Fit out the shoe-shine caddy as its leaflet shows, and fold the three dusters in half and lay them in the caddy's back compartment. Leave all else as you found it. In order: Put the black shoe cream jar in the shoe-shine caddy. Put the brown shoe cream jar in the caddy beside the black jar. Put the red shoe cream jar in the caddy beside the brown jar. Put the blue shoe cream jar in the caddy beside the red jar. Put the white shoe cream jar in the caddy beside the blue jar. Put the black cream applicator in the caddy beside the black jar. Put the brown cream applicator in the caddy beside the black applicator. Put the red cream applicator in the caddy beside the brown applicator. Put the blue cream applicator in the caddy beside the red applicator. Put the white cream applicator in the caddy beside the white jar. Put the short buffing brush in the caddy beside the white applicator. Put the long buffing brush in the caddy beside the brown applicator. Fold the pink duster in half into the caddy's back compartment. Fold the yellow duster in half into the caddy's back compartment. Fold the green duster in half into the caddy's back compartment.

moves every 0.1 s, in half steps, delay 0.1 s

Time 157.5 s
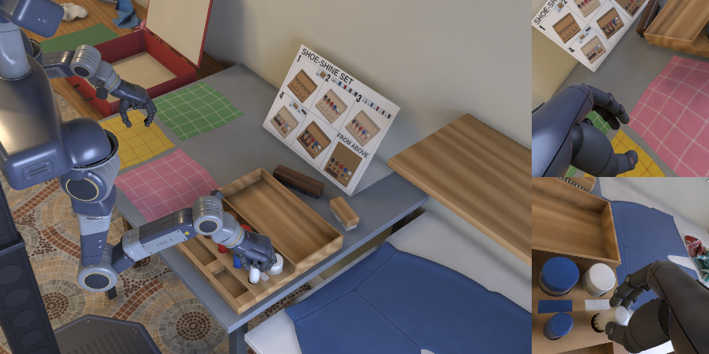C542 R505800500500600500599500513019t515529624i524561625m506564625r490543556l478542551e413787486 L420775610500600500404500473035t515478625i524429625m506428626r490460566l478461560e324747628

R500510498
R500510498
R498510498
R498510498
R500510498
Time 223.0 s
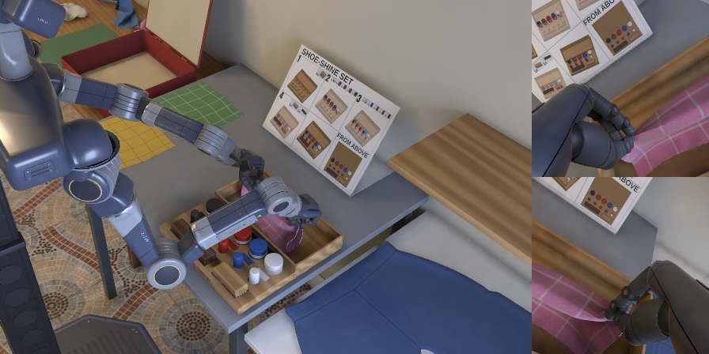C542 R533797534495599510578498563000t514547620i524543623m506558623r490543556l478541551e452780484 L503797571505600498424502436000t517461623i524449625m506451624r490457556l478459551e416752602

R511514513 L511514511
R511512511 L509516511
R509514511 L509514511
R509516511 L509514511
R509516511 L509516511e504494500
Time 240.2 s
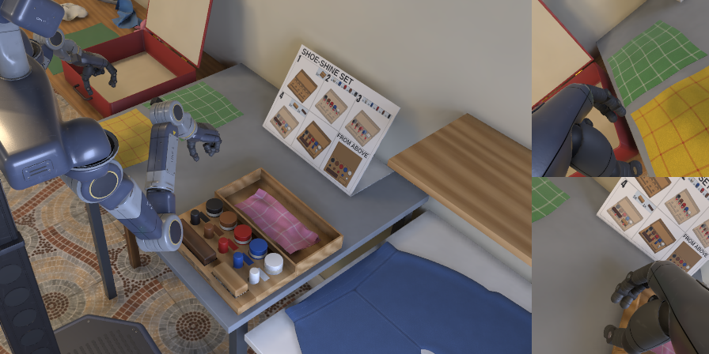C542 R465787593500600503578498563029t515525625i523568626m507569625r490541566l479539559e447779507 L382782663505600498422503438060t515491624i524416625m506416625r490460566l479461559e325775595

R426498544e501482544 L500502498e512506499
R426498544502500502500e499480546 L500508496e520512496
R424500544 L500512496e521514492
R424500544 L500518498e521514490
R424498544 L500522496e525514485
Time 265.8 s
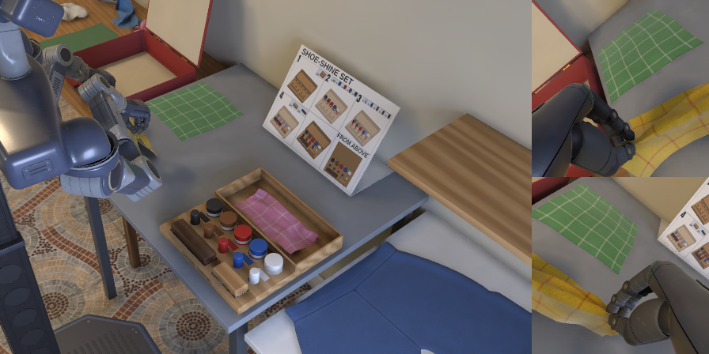C542 R414792624498600505578498562000t516540623i524550625m507551625r490543556l478542551e431765538 L386796662505600498422503437000t516469624i523455624m506457623r490457556l478458551e349785584

R506468499 L508464501
R504468500 L506464501
R506470499 L506466501
R506470499 L506466499
R506470499 L508466499e485488528
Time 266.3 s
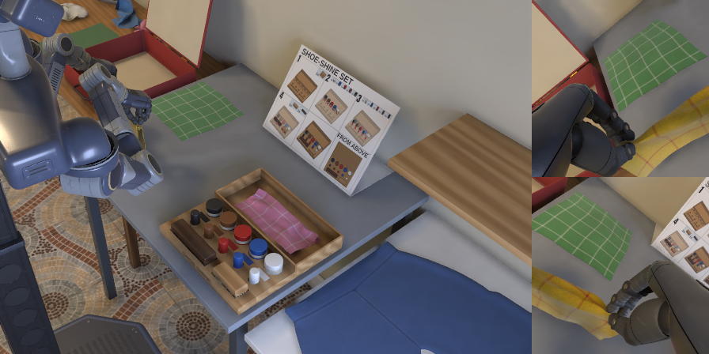C542 R416784625498600505578498562000t516540623i524550625m507551625r490543556l478542551e432762541 L388787663505600498422503437000t516469624i523455624m506457623r490457556l478458551e347784591

R504474500 L508468499
R502478500 L504470500
R502480498 L504474500
R504480498 L504478500
R504482498 L504480500
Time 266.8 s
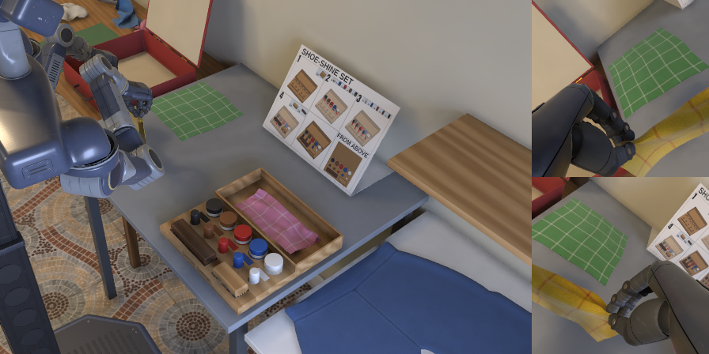C542 R417778626498600505578498562000t516540623i524550625m507551625r490543556l478542551e433759543 L390779664505600498422503437000t516469624i523455624m506457623r490457556l478458551e344781598

R502486498 L504482500
R502488498 L502486498
R500490498 L502488498
R500494498
R500496498 L500496498
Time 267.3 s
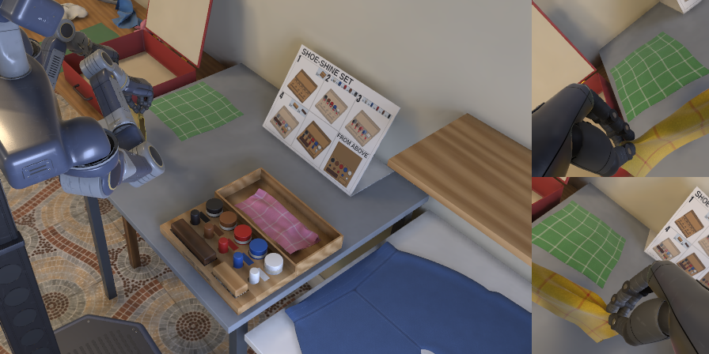C542 R418775626498600505578498562000t516540623i524550625m507551625r490543556l478542551e433758544 L390776664505600499422503437000t516469624i523455624m506457623r490457556l478458551e343779601

hold
hold
hold
hold
hold
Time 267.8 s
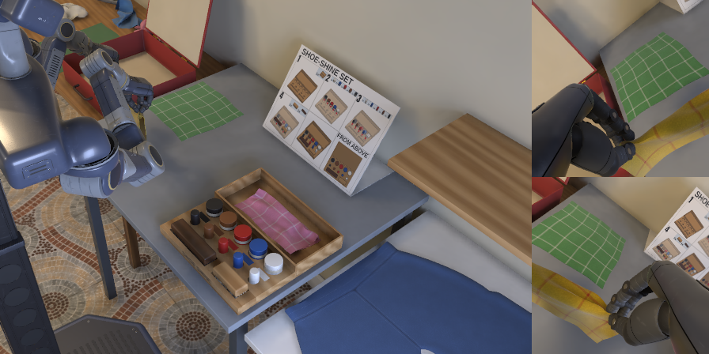C542 R418775626498600505578498562000t516540623i524550625m507551625r490543556l478542551e433758544 L390776664505600498422503437000t516469624i523455624m506457623r490457556l478458551e343779602

hold
hold
hold
hold
hold
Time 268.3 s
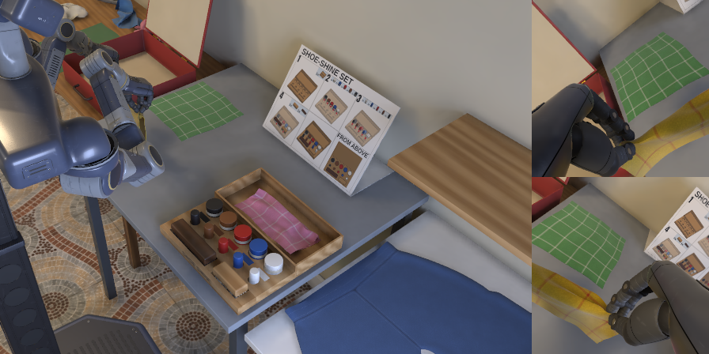C542 R418775626498600505578498562000t516540623i524550625m507551625r490543556l478542551e433758544 L390776664505600498422503437000t516469624i523455624m506457623r490457556l478458551e343779602

hold
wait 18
R502498496 L502496496
R504496496 L504494496
R507494493 L508494495
R511492493 L511494493
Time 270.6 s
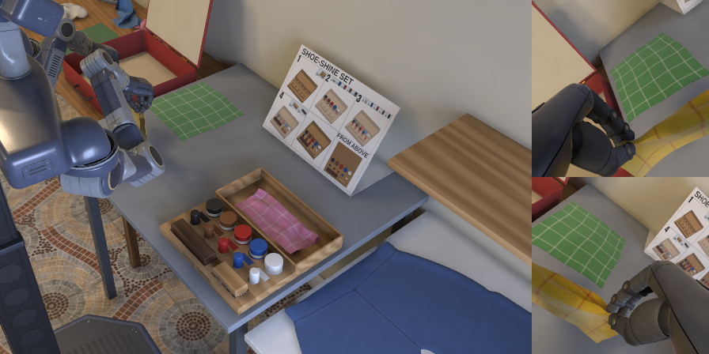C542 R418775626498600505578498562000t516540623i524550625m507551625r490543556l478542551e433758544 L391775664505600498422503437000t516469624i523455624m506457623r490457556l478458551e343779602

R517492492 L515490490
R521490490 L519488490
R525486489 L525486489
R527486487e522498498 L529484487
R531484485 L533484484
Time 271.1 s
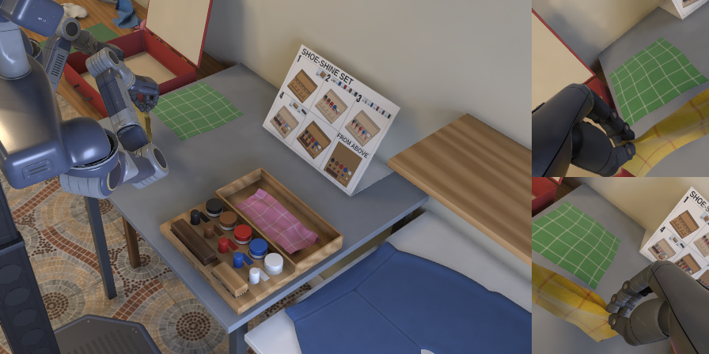C542 R423772624498600505578498562000t516540623i524550625m507551625r490543556l478542551e436758543 L396773663505600499422503437000t516469624i523455624m506457623r490457556l478458551e344778604

R534484480 L534486480
R537488474 L537488474
R541492468 L539490468
R542496461 L542494461
R544498455 L544498455
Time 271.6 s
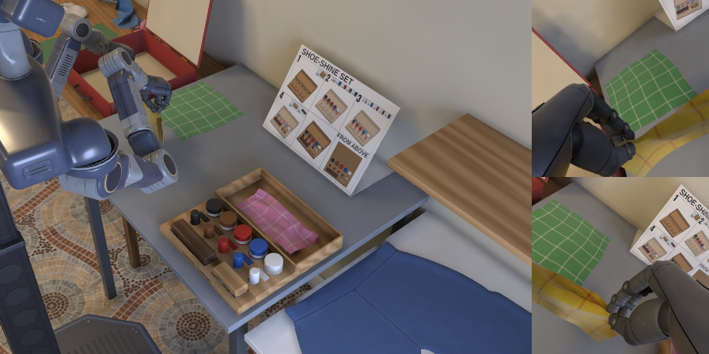C542 R433769619498600505578498562000t516540623i524550625m507551625r490543556l478542551e442760539 L405770657505600499422503437000t516469624i523455624m506457623r490457556l478458551e347778607

R545498453 L545498451e512500499
R547498453 L547498451
R547498451 L547498451500500500500
R547500451 L547500451
R549500451500498500500 L545500451
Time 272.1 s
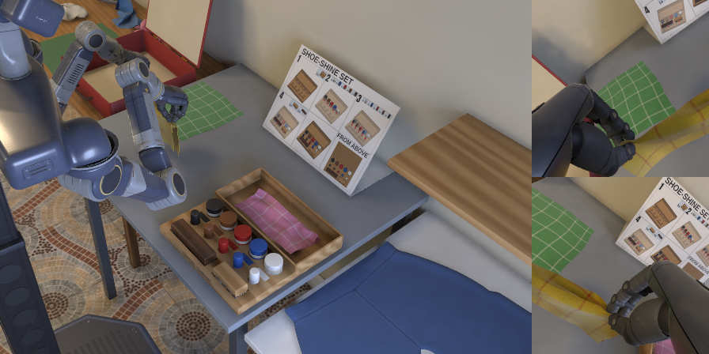C542 R444769608498600505578498562000t516540623i524550625m507551625r490543556l478542551e448766530 L417770647505600499422503437000t516469624i523455624m506457623r490457556l478458551e352778606

R547498451 L545498451
R547498451 L547498451
R547500453 L547498451
R547500453e516512462 L547498451500498500500
R547498451 L547498451
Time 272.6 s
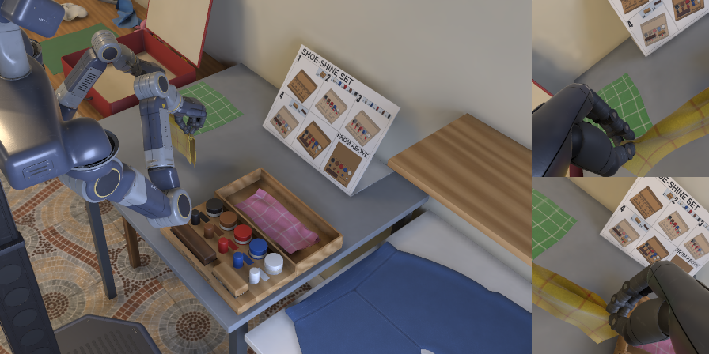C542 R459769594498600506578498563000t516540623i524550625m507551625r490543556l478542551e452772519 L431770632505600499422503437000t516469624i523455624m506457623r490457556l478458551e358778608

R547498451 L547500451
R547498451 L545498451e534486519
R547498451 L545498451
R547500453 L545498451
R545500453 L545500451498500500500
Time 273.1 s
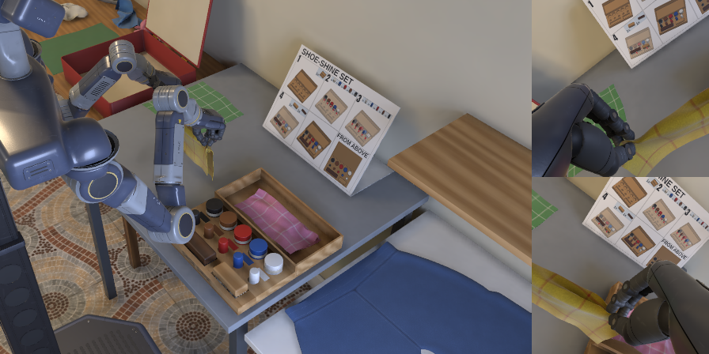C542 R472769581498600506578498563000t516540623i524550625m507551625r490543556l478542551e454775509 L444769620505600499423503436000t516469624i523455624m506457623r490457556l478458551e368775612

R547498451 L547498451
R547498451 L547498453500500500500
R547498453 L545498453
R545498453500498500500 L545500451
R545500453 L545500451e548478501
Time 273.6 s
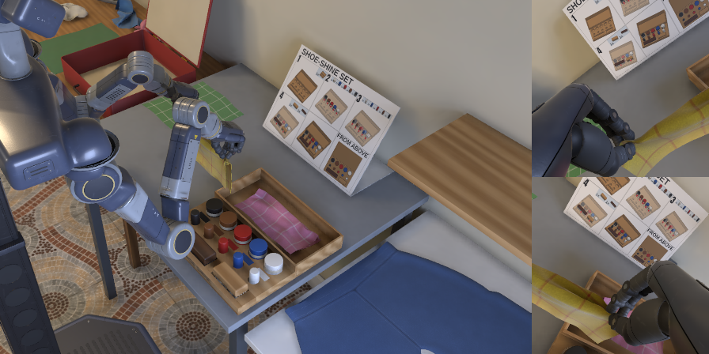C542 R485769569498600505578498563000t516540623i524550625m507551625r490543556l478542551e454777501 L457769607505600499423503436000t516469624i523455624m506457623r490457556l478458551e381772613

R547500451 L545498453
R547500453 L545498453
R545498453 L545500453500498500500
R545498453 L545500453
R545498453500500498500 L545498451
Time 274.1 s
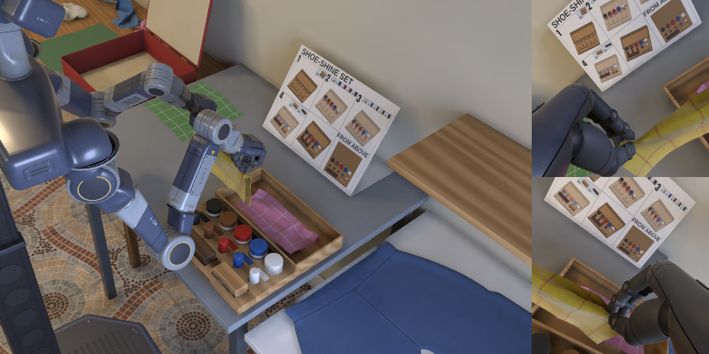C542 R498769556497600505577499564000t516540623i524550625m507551625r490543556l478542551e455778495 L470770594505600499423503436000t516469624i523455624m506457623r490457556l478458551e394766611

R545498453 L545498453
R545498453e516492478 L543498453
R545498453 L543498453
R545498453 L545498453
R545498455 L545498453e542472475
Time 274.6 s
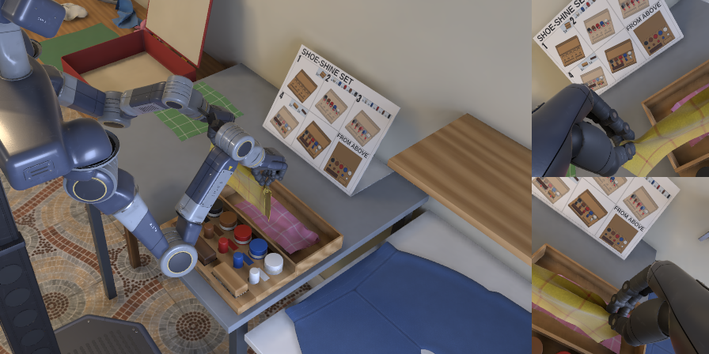C542 R510769545498600505577498564000t516540623i524550625m507551625r490543556l478542551e457777490 L482770582505600499424503436000t516469624i523455624m506457623r490457556l478458551e407761604

R544500455500498500500 L544500455e539472474
R542500457 L540500458e535476470
R536504464 L532504462e527482473
R527508471 L527510471
R516518480 L516520482
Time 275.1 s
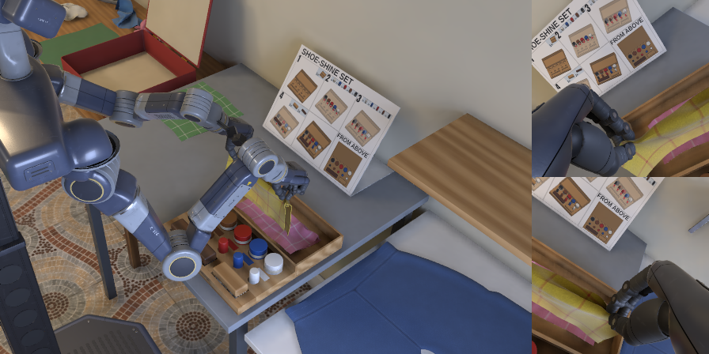C542 R524769532497600505576499565000t516540623i524550625m507551625r490543556l478542551e461775486 L495770569505600499424503436000t516469624i523455624m506457623r490457556l478458551e417754597

R509526489 L509526489498498498500
R502530496 L502530496
R498530498 L498530498
R498526500 L496528500
R498524500 L498524500
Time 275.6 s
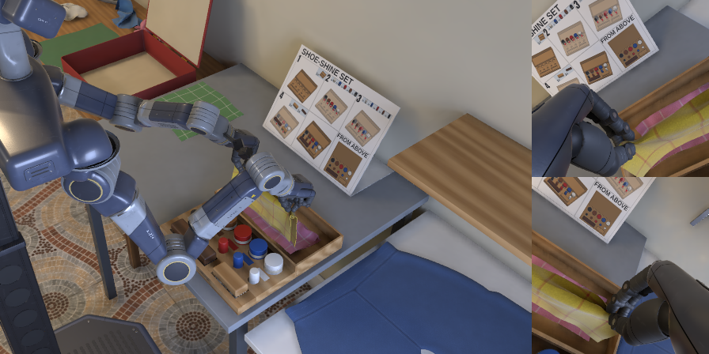C542 R527776528498600505576498565000t516540623i524550625m507551625r490543556l478542551e458777485 L498777566505600498424503435000t516469624i523455624m506457623r490457556l478458551e416756594

R498518500 L498520500
R496514500 L496514500
R496508500 L496508500
R496504500 L496504502
hold
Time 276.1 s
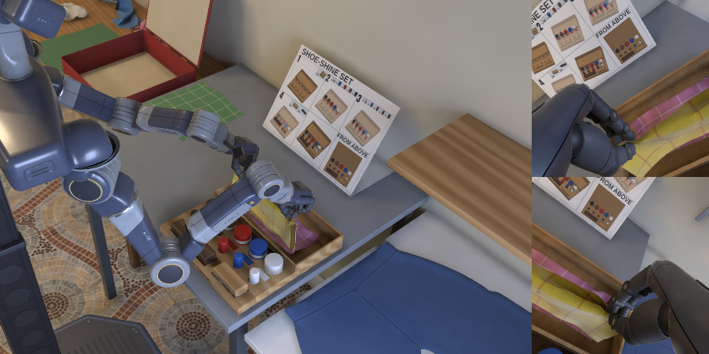C542 R527782528498600505576498564000t516540623i524550625m507551625r490543556l478542551e454779484 L499782566505600498424503435000t516469624i523455624m506457623r490457556l478458551e415758594

hold
hold
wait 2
R496498502 L494498503
R494498503
hold
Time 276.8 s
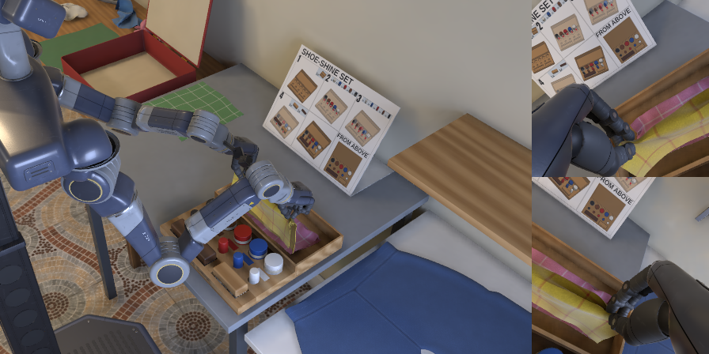C542 R527782528498600505576498564000t516540623i524550625m507551625r490543556l478542551e454779484 L498783566505600498424503435000t516469624i523455624m506457623r490457556l478458551e414758594

hold
hold
R498498500
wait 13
L496500500
R496500500 L496502498
R494504499 L494504499
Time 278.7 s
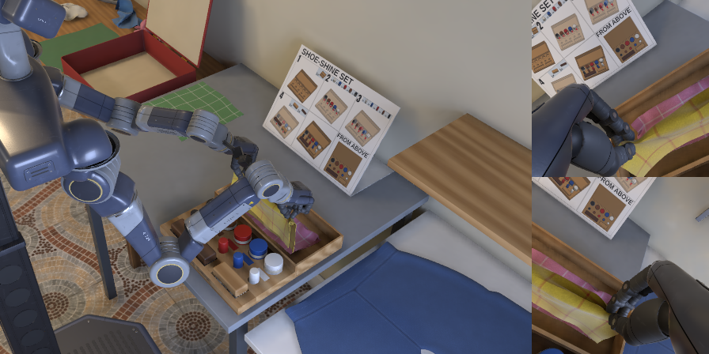C542 R527782529498600505576498564000t516540623i524550625m507551625r490543556l478542551e454779485 L498783567505600498424503435000t516469624i523455624m506457623r490457556l478458551e414759594

R492506497 L494506497
R491508495 L491508495
R491510495 L489510495
R489514495 L489514495
R489516495 L489518495
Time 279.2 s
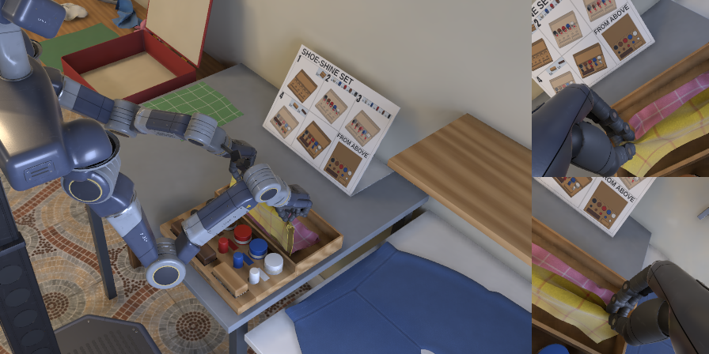C542 R526784528498600505576498564000t516540623i524550625m507551625r490543556l478542551e452780484 L497785566505600498424503435000t516469624i523455624m506457623r490457556l478458551e413760594

R492520497 L492520497
R494522499 L496520498502500500500
R496522498 L496522500
R498522500 L496522500
R500520502 L500520502e496500504
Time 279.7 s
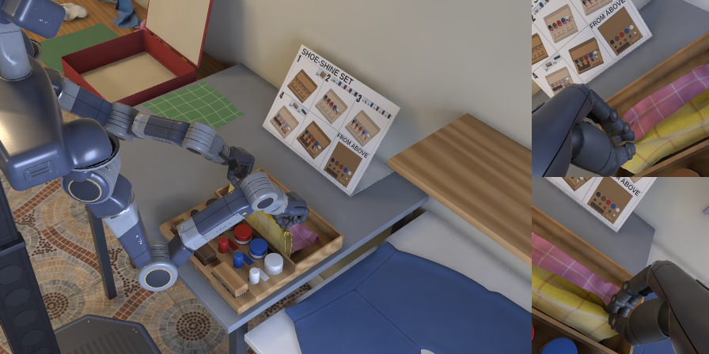C542 R524790527498600505576498564000t516540623i524550625m507551625r490543556l478542551e447782484 L496791565505600499424503435000t516469624i523455624m506457623r490457556l478458551e411762593

R503518506 L503518506
R507516509 L507516509
R509516511 L509516511
R511512513 L511512513
R511510513 L513512513
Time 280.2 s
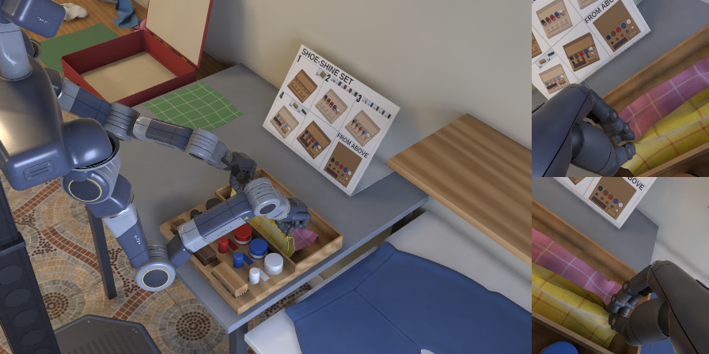C542 R526795528498600505576498564000t516540623i524550625m507551625r490543556l478542551e446782484 L497796566505600499424503435000t516469624i523455624m506457623r490457556l478458551e411763593

R513510513 L513510513
R513512513 L511510513
R511512513 L511512513
R511512513 L511514513
R511512513 L511514513
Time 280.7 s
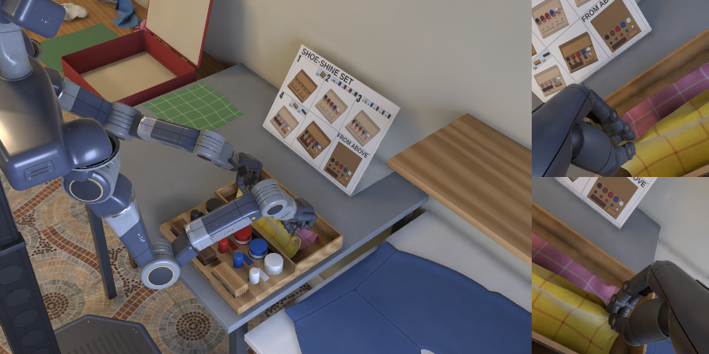C542 R530799532497600505576499564000t516540623i524550625m507551625r490543556l478542551e448781485 L502800570505600499424503435000t516469624i523455624m506457623r490457556l478458551e411762593

R511512513 L511514513
R511514513 L511514511
R511514513 L511514511
R511514511 L511514511
R509512509 L509512511
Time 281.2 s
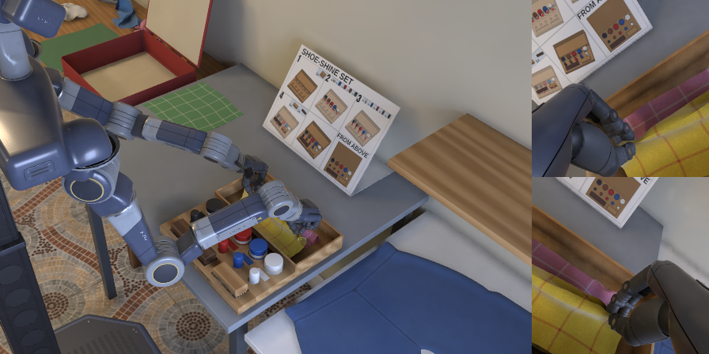C542 R534803535497600505576499564000t516540623i524550625m507551625r490543556l478542551e451780486 L506804573505600499424503435000t516469624i523455624m506457623r490457556l478458551e412761593

R507512509 L507512509
R507510507 L505510508
R505508506 L503508506
R502506504 L503506506
R500504502 L502504504
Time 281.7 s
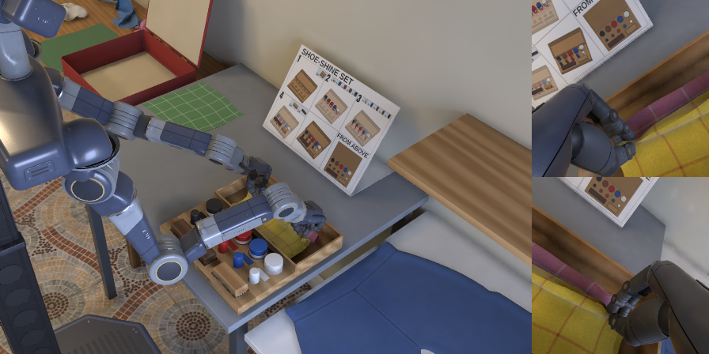C542 R537807537498600505576498564000t516540623i524550625m507551625r490543556l478542551e452780487 L508808575505600499424503435000t516469624i523455624m506457623r490457556l478458551e413761592

R498502502
hold
hold
L496500500
hold
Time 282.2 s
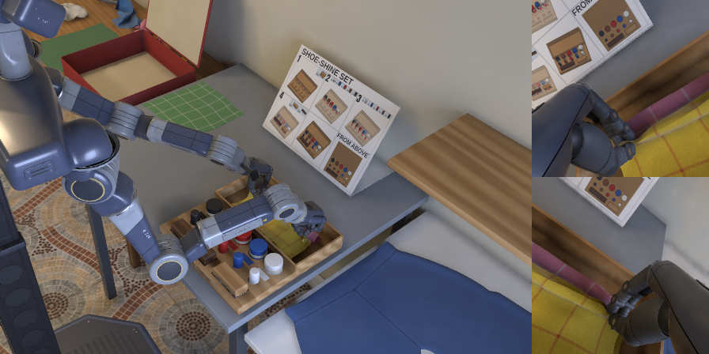C542 R538808538498600505576498564000t516540623i524550625m507551625r490543556l478542551e452780487 L509808576505600499424503435000t516469624i523455624m506457623r490457556l478458551e413760592

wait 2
Rt501512495i498493498m499495497r499500501l500500501 Lt501482494i498505497m499503497l500500501
Rt500500499i500505500m500505499r499500503 Lt500493498i502490503m500490501r500500503
Rt500486501i500514501m500517501r500498508l501498504 Lt499506500i502479502m501477502r500504506l501501504
Rt500481501i501521500m500519501r500499506l501497507 Lt498512501i501478501m501474502r500504507l501502505
Ri500518500m500516501 Lt499514502i500486499m501480501r500502507
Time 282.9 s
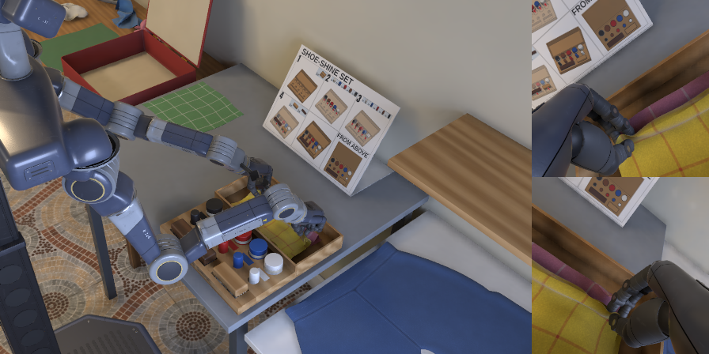C542 R538808538498600505576498564003t515538623i524555625m507557624r490542559l478541552e452780487 L509809576505600499424503435004t516465622i524446626m506447624r490458559l478458553e413760592

Rr500500502 Li499490499
Rr500500502l500500502 Lr500500502l500500502
Lr500500501
Rr500500501 Ll500500502
Rr500499501
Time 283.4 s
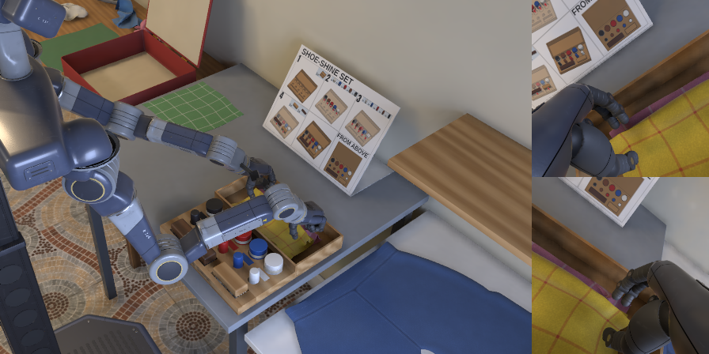C542 R538808538498600505576498564037t515521624i524573625m507573625r490541565l478539559e452780487 L509809576505600499424503435037t515479624i523428625m507427625r490460566l478460558e413760592

hold
Ll501501501
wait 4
R498496500 L498496500
R498494500 L498494500
R498490502 L498492500
R498488502 L498488502
R498482502 L498482502
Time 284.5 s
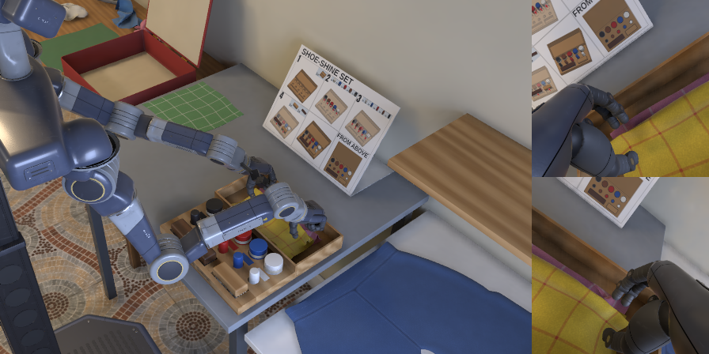C542 R538807538498600505576498564037t515521624i524573625m507573625r490540566l478539559e453779487 L509808575505600499424503435037t515479624i523428625m507427625r490460566l479461559e413760592

R500478502 L498478504
R500472502 L500474504
R500468504 L500468504498500500500
R500464502 L500462502
R498458500 L498458502e511482509
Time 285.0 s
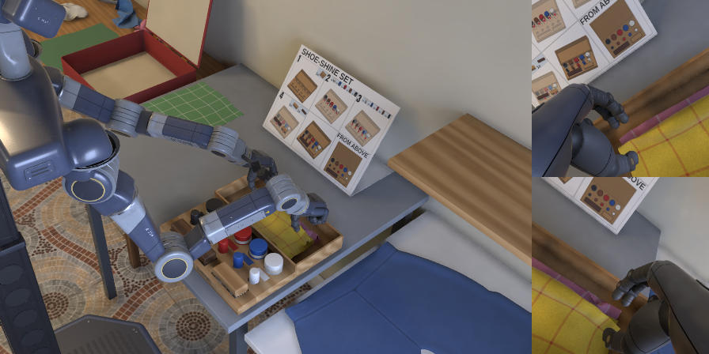C542 R539800539498600505576498564037t515521624i524573625m507573625r490540566l478539559e455778488 L510801576505600499424503435037t515479624i523428625m507427625r490460566l479461559e414759593

R496456500 L496456500
R494454499 L496456498
R494458499 L494460497
R494462499 L494462497
R494466499 L496464498
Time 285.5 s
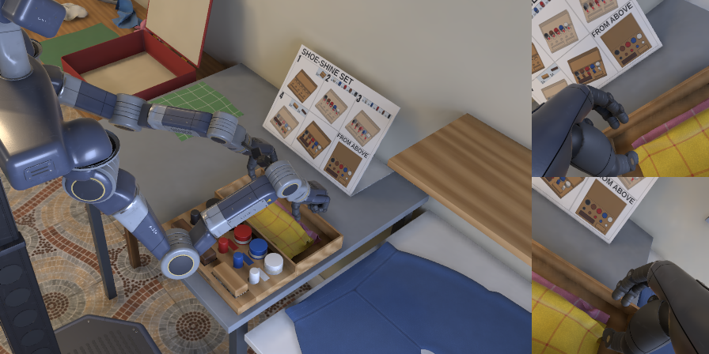C542 R538789538498600505577498564037t515521624i524573625m507573625r490540566l478539559e459776488 L509790576505600498424503435037t515479624i523428625m507427625r490460566l479461559e416755595

R494472499 L496470498
R496476498 L494476499
R496480498 L494480499
R496484498 L496486498
L496492500
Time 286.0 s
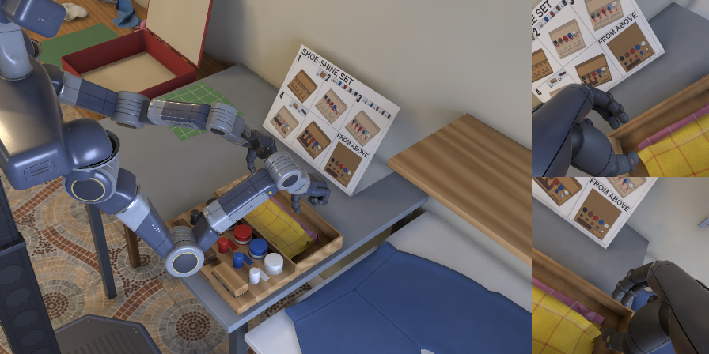C542 R537783538498600505576498564037t515521624i524573625m507573625r490540566l478539559e462774488 L509783575505600498424503435037t515479624i523428625m507427625r490460566l479461559e418753595

R498494500 L496494500
hold
L498498500
hold
hold
B503503500
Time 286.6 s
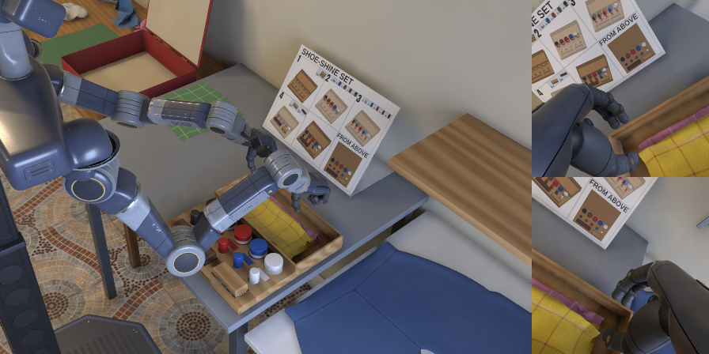C542 R537782538498600505576498564037t515521624i524573625m507573625r490540566l478539559e462774488 L509782575505600498424503435037t515479624i523428625m507427625r490460566l479461559e418753595

B511511500
B523521500
B533530500
B538535500
B538535500
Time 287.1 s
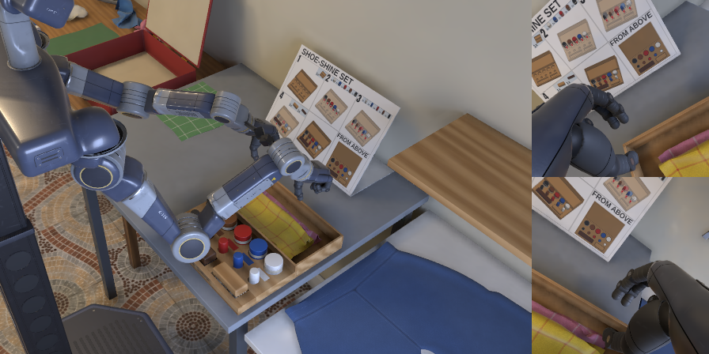C542 R540782552498600506576498564037t515521624i524573625m507573625r490540566l478539559e465773500 L512782589505600499424503435037t515479624i523428625m507427625r490460566l479461559e420753607

B534531501
B525523500
B513512500
hold
hold
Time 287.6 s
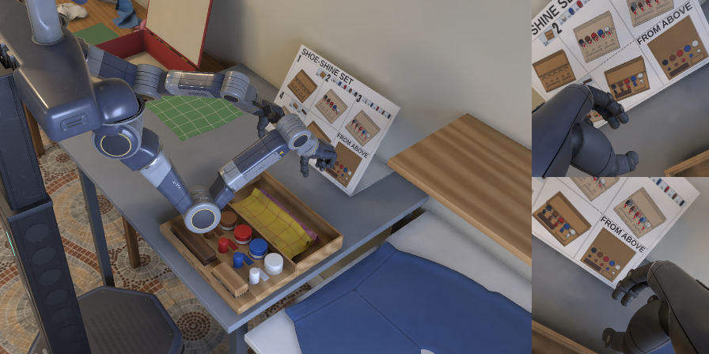C542 R544782571498600505576499565037t515521624i524573625m507573625r490540566l478539559e469774521 L516783609505600498424502435037t515479624i523428625m507427625r490460566l479461559e425753627

hold
hold
hold
hold
hold
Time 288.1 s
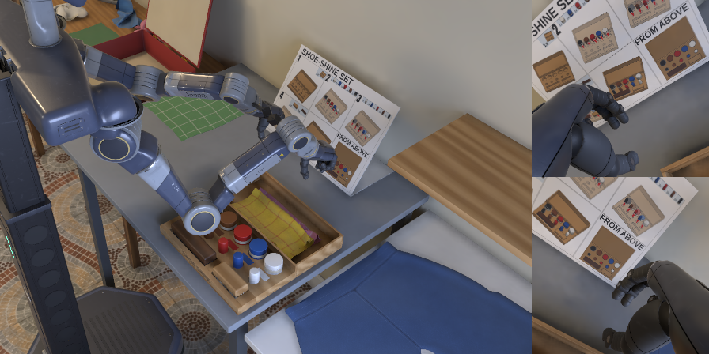C542 R544782570498600505576498565037t515521624i524573625m507573625r490540566l478539559e469774520 L516782607505600498424503435037t515479624i523428625m507427625r490460566l479461559e425753627

hold
hold
Rt500499500i500501500m500501500 Lt500501500i500498500m500499500
R494498505t500490500i500510500m500510500 L494500505t500509500i500490500m500491500
R491498509t500486500i500513500m500514500 L491500509t500514500i500486500m500486500
